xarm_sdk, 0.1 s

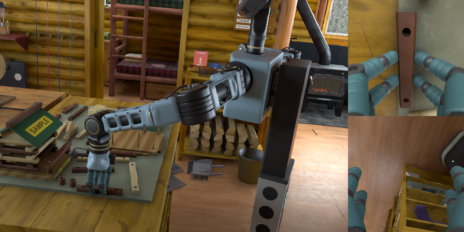R 231 -648 135, 0 0 -100, -59 81 0, 112, tips 19 -66 131, 19 66 131, -19 66 131, -19 -66 131. L 365 528 25, 0 0 -100, 37 -93 0, 16, tips 19 16 130, 19 -16 130, -19 -16 130, -19 17 130. Base. Camera -209 1324 629, 37 -87 -34, -91 -42 8
right.set_servo_cartesian([231.4, -647.7, 134.5, 179.9, 0.0, -144.1])
right.set_gripper_position(850)
right.move_thumb(18.6, -65.9, 131.1)
right.move_index(18.6, 65.7, 131.2)
right.move_middle(-18.6, 65.7, 131.2)
right.move_ring(-18.6, -65.7, 131.2)
left.set_servo_cartesian([365.1, 528.2, 25.3, 179.9, 0.1, 21.4])
left.set_gripper_position(125)
left.move_thumb(18.6, 16.4, 129.6)
left.move_index(18.6, -16.2, 129.7)
left.move_middle(-18.6, -15.9, 129.6)
left.move_ring(-18.6, 16.7, 129.8)
base.move(0.0, 0.0, 0.0)

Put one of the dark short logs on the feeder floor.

right.set_servo_cartesian([231.3, -647.4, 134.8, 179.9, 0.0, -144.1])
left.set_servo_cartesian([365.2, 528.9, 30.1, 180.0, 0.1, 21.4])
left.set_gripper_position(10)
left.move_thumb(18.6, 2.8, 124.2)
left.move_index(18.6, 4.5, 120.3)
left.move_middle(-18.6, 3.5, 120.7)
left.move_ring(-18.6, -4.1, 120.4)
